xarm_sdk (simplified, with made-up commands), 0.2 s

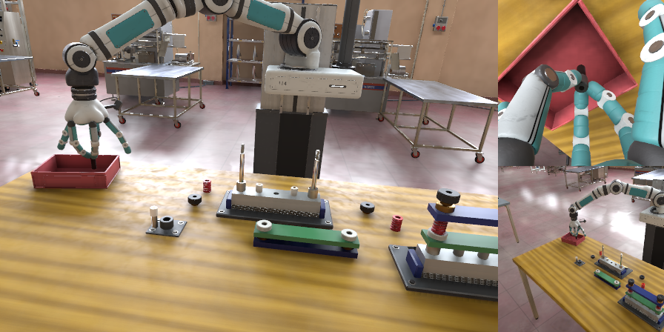R 480 -572 79, 0 0 -100, 99 11 0, 10, tips 0 -13 146, 89 -29 145, 8 11 146, -7 11 146, -99 -32 141. Camera 1343 -81 411, -93 -6 -37, -8 100 4
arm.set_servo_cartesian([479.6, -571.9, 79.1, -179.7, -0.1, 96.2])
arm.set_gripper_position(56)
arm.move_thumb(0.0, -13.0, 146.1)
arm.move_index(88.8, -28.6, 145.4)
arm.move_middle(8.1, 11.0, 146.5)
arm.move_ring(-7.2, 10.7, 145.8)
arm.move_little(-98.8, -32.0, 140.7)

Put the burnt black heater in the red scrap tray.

arm.set_servo_cartesian([480.1, -572.3, 59.8, -179.8, 0.1, 96.2])
arm.set_gripper_position(0)
arm.move_thumb(0.0, 7.5, 132.8)
arm.move_index(88.7, -28.5, 145.5)
arm.move_middle(-4.1, -8.0, 132.4)
arm.move_ring(4.8, -4.5, 133.7)
arm.move_little(-99.2, -32.0, 141.0)
